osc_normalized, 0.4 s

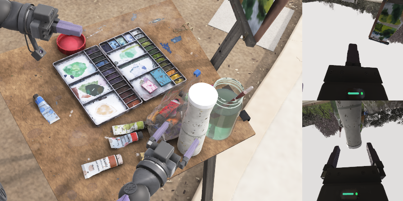R 467 -115 175, 91 42 0, -42 91 0, 68. L 363 168 304, 70 -72 0, 72 70 0, 0. Camera 84 -498 1002, 37 48 -80, 84 -53 7

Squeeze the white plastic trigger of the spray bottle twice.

[0.282, 0.135, -0.056, 0.000, 0.000, 0.000, -1.00, 0.004, 0.001, 0.002, 0.000, 0.000, 0.000, 0.99]
